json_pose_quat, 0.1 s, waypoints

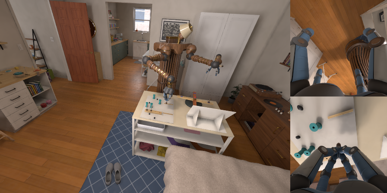R 622 -468 959, 1 -1 -100, 100 -6 1, 2, tips 0 -11 178, 11 0 178, 0 11 179, -11 0 179. L 251 663 1081, 0 0 -100, 95 -31 0, 195, tips 0 110 179, 110 0 179, 0 -110 179, -110 0 179. Base. Camera 1699 -1247 1790, -78 34 -53, 37 93 6
{"right": {"position": [0.622, -0.468, 0.959], "rotation": [0.006, 0.727, 0.686, -0.001], "gripper": 0.002, "thumb": [0.000, -0.011, 0.178], "index": [0.011, 0.000, 0.178], "middle": [0.000, 0.011, 0.179], "ring": [-0.011, 0.000, 0.179]}, "left": {"position": [0.251, 0.663, 1.081], "rotation": [0.001, -0.809, -0.588, -0.001], "gripper": 0.195, "thumb": [0.000, 0.110, 0.179], "index": [0.110, 0.000, 0.179], "middle": [0.000, -0.110, 0.179], "ring": [-0.110, 0.000, 0.179]}, "base": [0.000, 0.000, 0.000]}

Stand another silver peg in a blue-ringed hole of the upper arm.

{"right": {"position": [0.605, -0.391, 0.967], "rotation": [-0.001, 0.729, 0.684, -0.001], "gripper": 0.000, "thumb": [0.000, 0.000, 0.172], "index": [-0.006, 0.000, 0.168], "middle": [0.000, -0.006, 0.168], "ring": [0.007, 0.000, 0.168]}, "left": {"position": [0.251, 0.663, 1.080]}, "base": [0.000, 0.000, 0.001]}
